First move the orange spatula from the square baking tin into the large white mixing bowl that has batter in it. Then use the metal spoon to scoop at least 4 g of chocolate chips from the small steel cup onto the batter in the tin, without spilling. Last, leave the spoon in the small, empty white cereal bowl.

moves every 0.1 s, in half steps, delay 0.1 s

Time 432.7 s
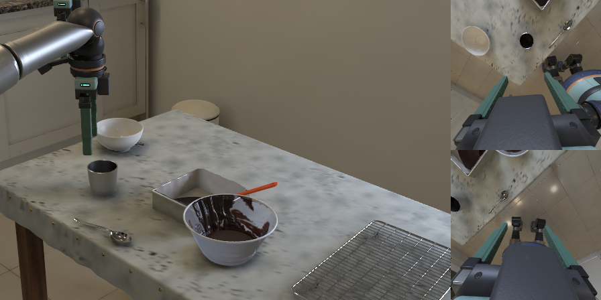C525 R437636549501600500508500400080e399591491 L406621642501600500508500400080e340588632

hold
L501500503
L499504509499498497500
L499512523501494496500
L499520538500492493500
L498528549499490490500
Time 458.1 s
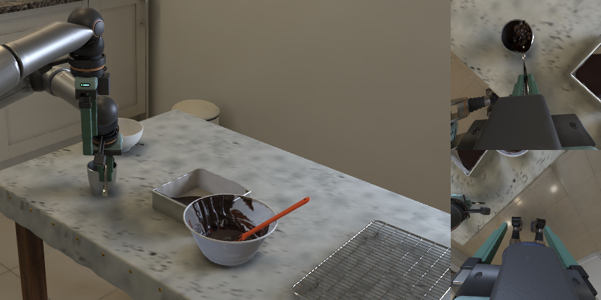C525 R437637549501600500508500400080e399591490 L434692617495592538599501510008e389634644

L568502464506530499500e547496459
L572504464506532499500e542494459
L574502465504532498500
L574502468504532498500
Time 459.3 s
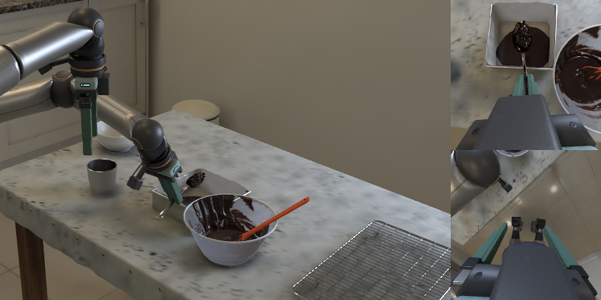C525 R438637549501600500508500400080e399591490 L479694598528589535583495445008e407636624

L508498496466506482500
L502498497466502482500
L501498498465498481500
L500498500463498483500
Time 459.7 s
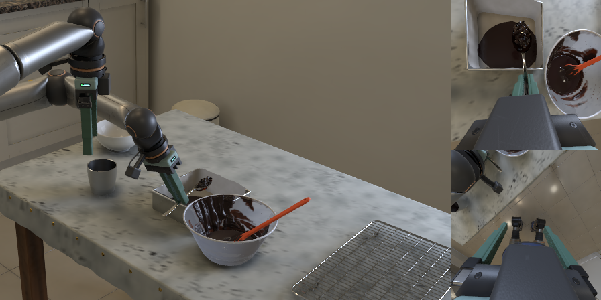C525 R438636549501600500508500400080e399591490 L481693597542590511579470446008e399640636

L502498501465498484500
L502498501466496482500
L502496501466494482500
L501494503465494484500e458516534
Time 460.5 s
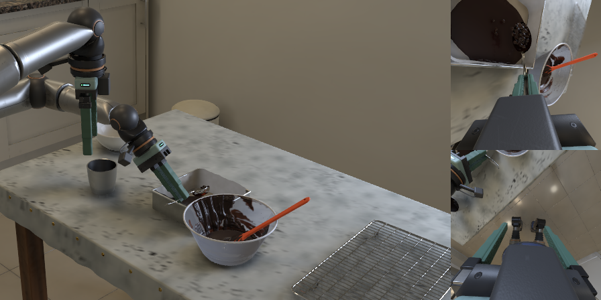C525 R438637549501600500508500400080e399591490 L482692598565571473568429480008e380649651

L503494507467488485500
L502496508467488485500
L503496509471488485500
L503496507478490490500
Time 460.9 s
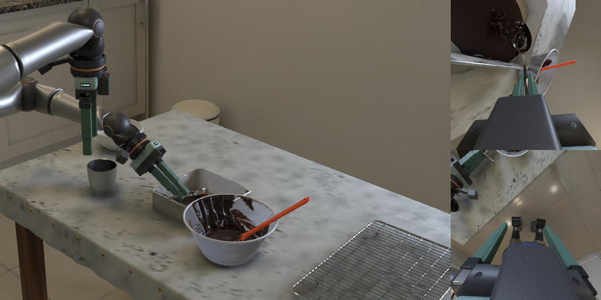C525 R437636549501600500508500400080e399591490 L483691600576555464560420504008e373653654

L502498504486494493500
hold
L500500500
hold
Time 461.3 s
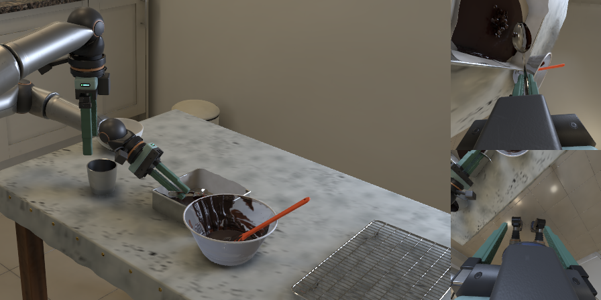C525 R437636549501600500508500400080e399591490 L483690601579548462556418513008e372654654

L500498500500500500500
L500500500
L500500500
hold
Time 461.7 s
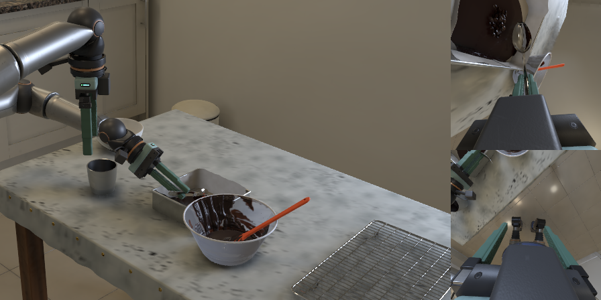C525 R437636549501600500508500400080e399591490 L483690601579548462556418513008e372654654

hold
hold
hold
L499488504501498506500
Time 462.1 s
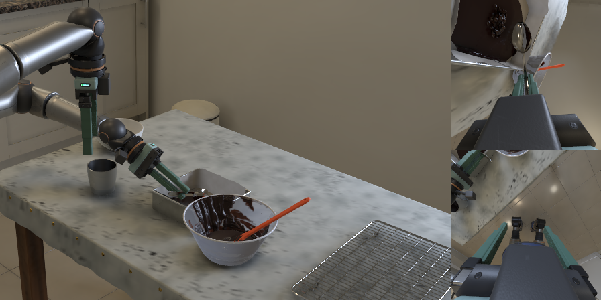C525 R437636549501600500508500400080e399591490 L483690601579548462556418513008e372654654

L501474510504496512500
L495454521508496520500
L488442533512496525500e510460499
L475446551513496528500
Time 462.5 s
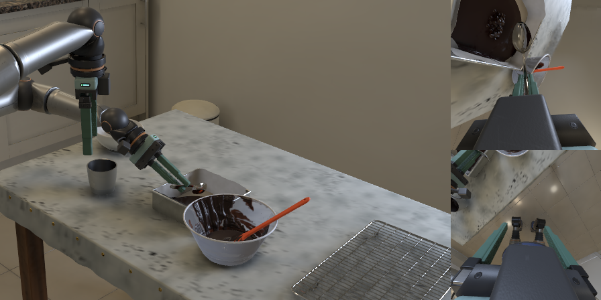C525 R438637549501600500508500400080e399591490 L482683604574558466564424512008e373648654

L465462566511494527500
L459480576507492522500
L455490581505490518500
L456496584503490517500
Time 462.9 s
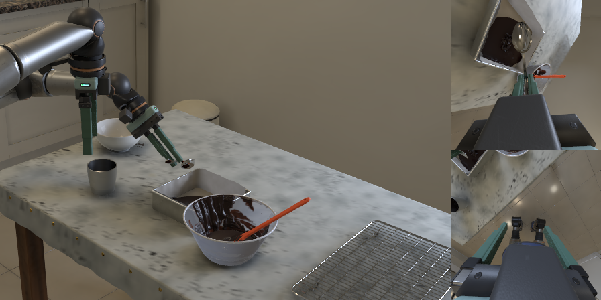C525 R437636549501600500508500400080e399591491 L474676619564572474576436511008e368645656

L457496585502492518500
L459496583502492518500
L456496586502490518500
L456496584502492518500
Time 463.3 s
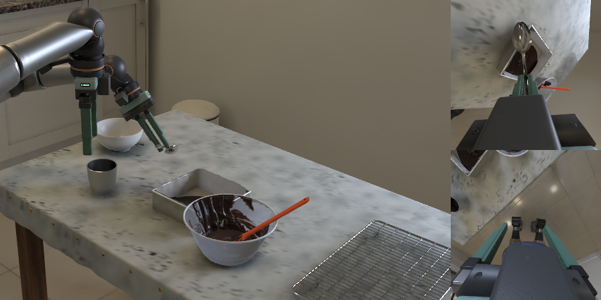C525 R438636549501600500508500400080e399591491 L465675637556580479583447515008e362644658

L456496584500492517500
L456494586500490517500
L456496586500490517500e493488500
L455496588499492516500
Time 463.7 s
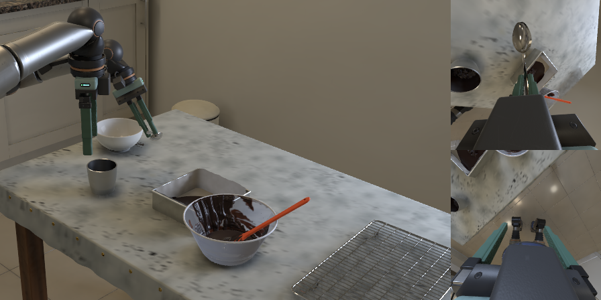C525 R437636549501600500508500400080e399591490 L455674655546587482588458521008e360643659

L456494586499492516500
L457496585498492518500
L461496580499492516500
L470496559499494512500
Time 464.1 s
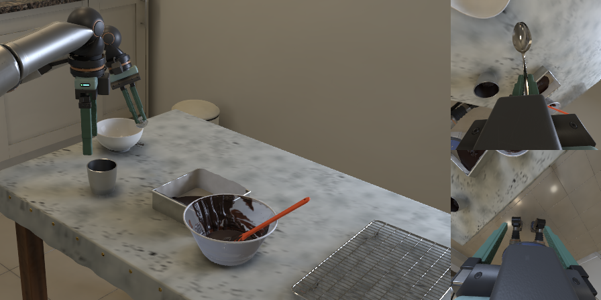C525 R438637549501600500508500400080e399591490 L445673674536592482591470527008e362641658

L483498537500496507500
L493498517
L498500506
hold
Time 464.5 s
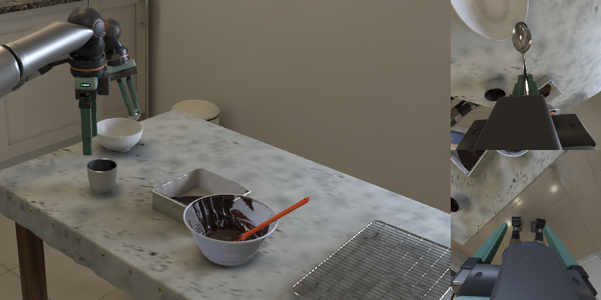C525 R438636549501600500508500400080e399591490 L442673681532593483592474529008e364640657

hold
hold
hold
hold
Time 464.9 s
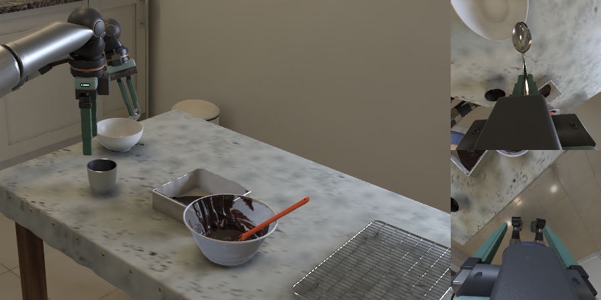C525 R438636549501600500508500400080e399591490 L442673681532593483592474529008e364640657

hold
hold
hold
hold
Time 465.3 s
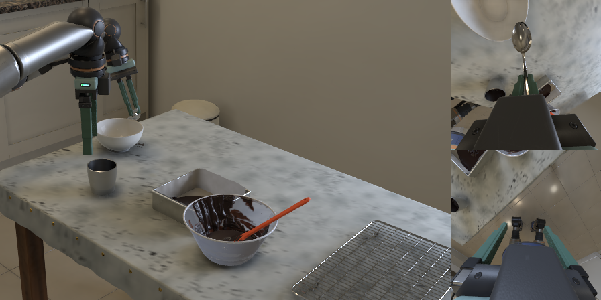C525 R437636549501600500508500400080e399591490 L442673681532593483592474529008e364640657

hold
hold
hold
hold
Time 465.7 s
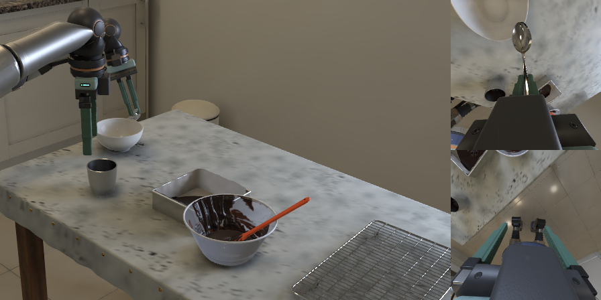C525 R437636549501600500508500400080e399591490 L442673681532593483592474529008e364640657

hold
hold
hold
hold
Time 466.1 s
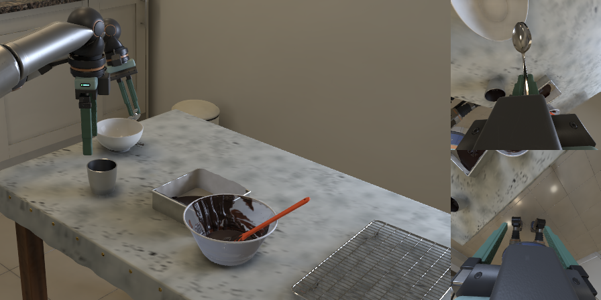C525 R437636549501600500508500400080e399591490 L442673681532593483592474529008e364640657

hold
hold
hold
hold
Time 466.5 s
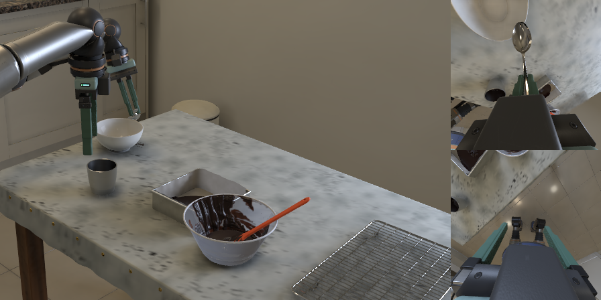C525 R437636549501600500508500400080e399591490 L442673681532593483592474529008e364640657

hold
hold
hold
hold
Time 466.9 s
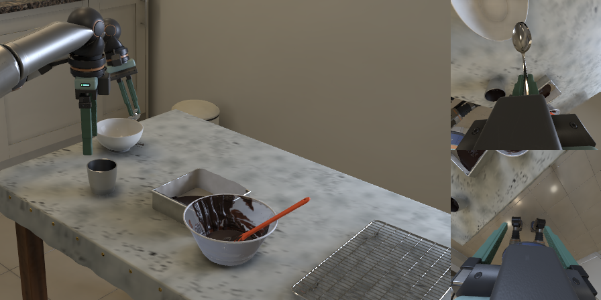C525 R437636549501600500508500400080e399591490 L442673681532593483592474529008e364640657

hold
hold
hold
hold
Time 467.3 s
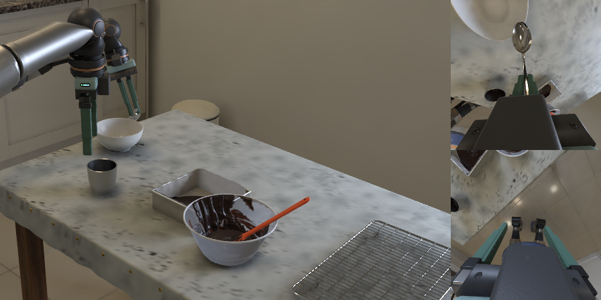C525 R437636549501600500508500400080e399591490 L442673681532593483592474529008e364640657

hold
hold
hold
hold
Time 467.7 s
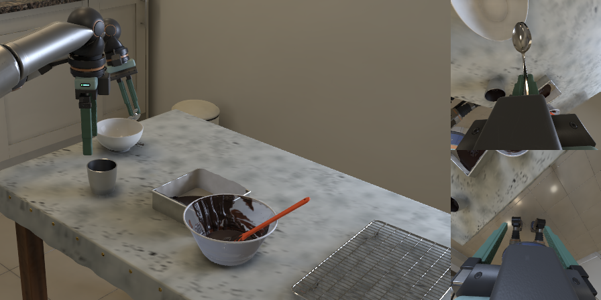C525 R437636549501600500508500400080e399591490 L442673681532593483592474529008e364640657

hold
hold
hold
hold
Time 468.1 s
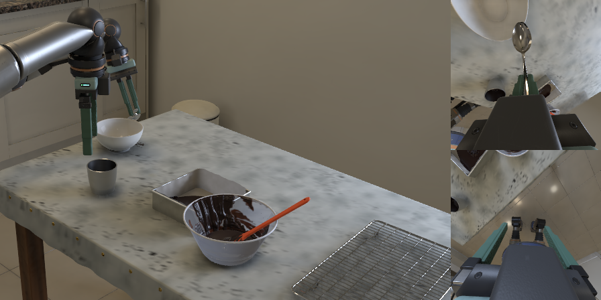C525 R437636549501600500508500400080e399591490 L442673681532593483592474529008e364640657

hold
hold
hold
hold
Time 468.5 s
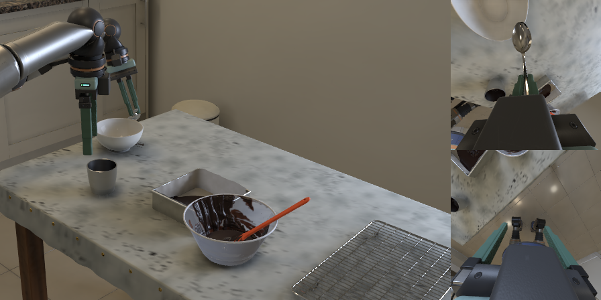C525 R437636549501600500508500400080e399591490 L442673681532593483592474529008e364640657

hold
hold
hold
hold
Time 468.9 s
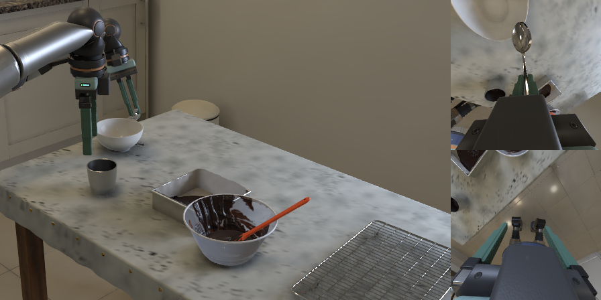C525 R437636549501600500508500400080e399591490 L442673681532593483592474529008e364640657

hold
hold
hold
hold
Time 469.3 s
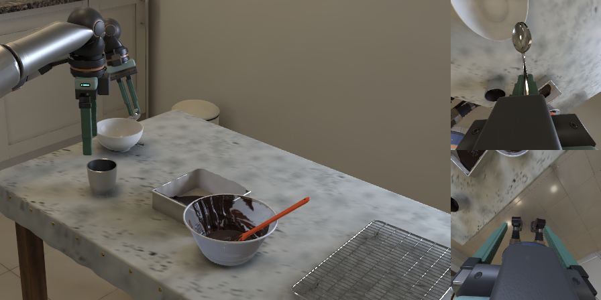C525 R437636549501600500508500400080e399591490 L442673681532593483592474529008e364640657

hold
hold
hold
hold
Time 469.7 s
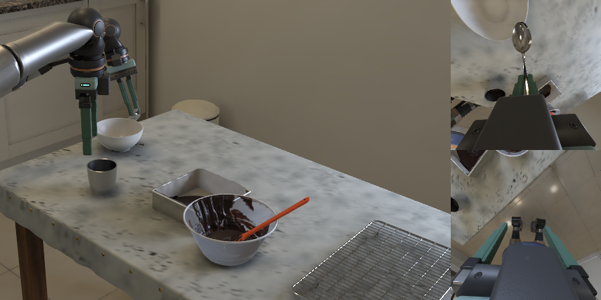C525 R437636549501600500508500400080e399591490 L442673681532593483592474529008e364640657

hold
hold
hold
L490502508499500502500
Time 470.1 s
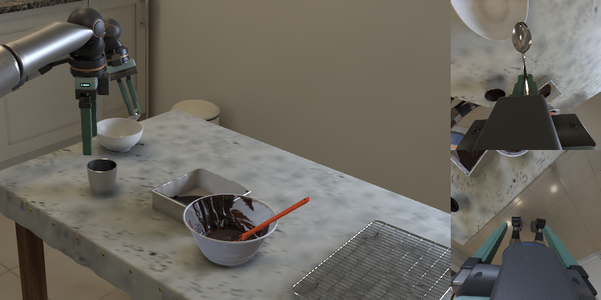C525 R437636549501600500508500400080e399591490 L442673681532593483592474529008e364640657

L477504516498498503500
L460512531497498505500
L449522540497498505500
L456542540494498506500
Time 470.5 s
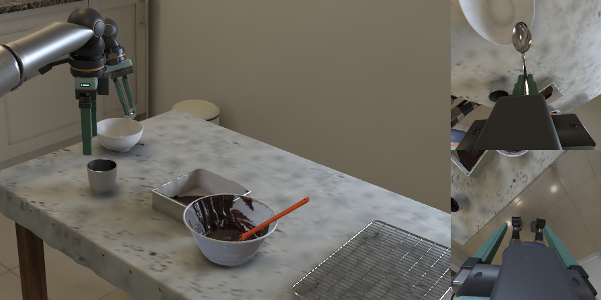C525 R437636549501600500508500400080e399591490 L435675686530594481592477531008e361641658

L468558536492498504500
L484566528493500503500
L493564522494500498500
L498554513
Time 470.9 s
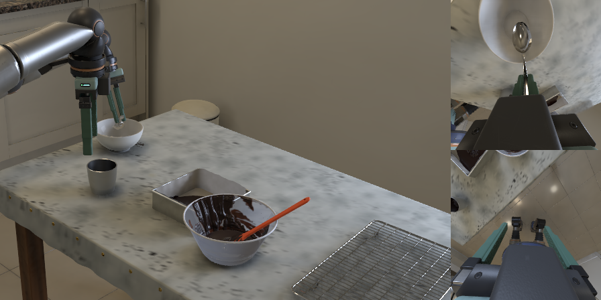C525 R437636549501600500508500400080e399591490 L429687693528593476593480533008e362644658

L498540506498500499500
L499522502
L500512500
hold
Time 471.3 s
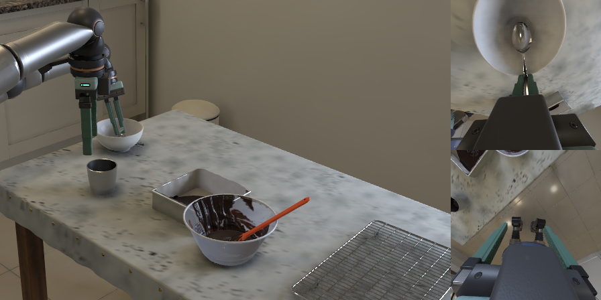C525 R437636549501600500508500400080e399591490 L429695694529592475592480533008e362646658

hold
hold
hold
L500500500500500500514
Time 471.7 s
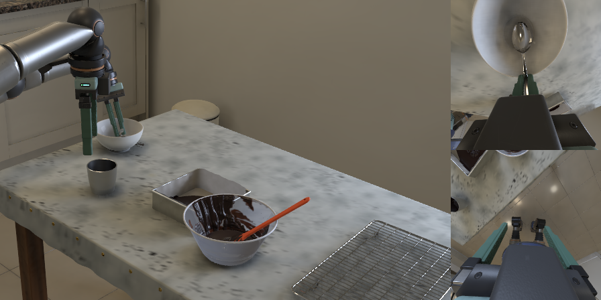C525 R437636549501600500508500400080e399591490 L429695694529593475592480533008e362646658

hold
hold
hold
L500500500
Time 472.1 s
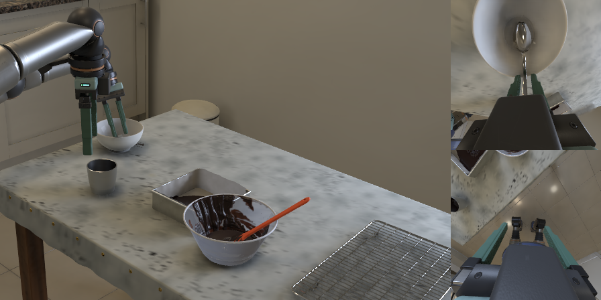C525 R437636549501600500508500400080e399591490 L429695694529593475592480533022e362646658

L499494502
L498486503500498500500
L495470504
L491456506500500500514
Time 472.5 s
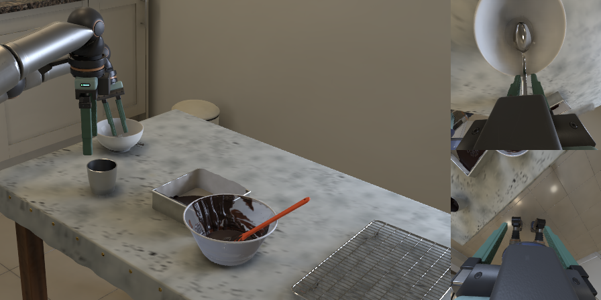C525 R437637549501600500508500400080e399591490 L429693694529593475592480534022e362645658

L488440504
L484430499500500500531
L478422493e489474502
L477418487499500502519e487472498
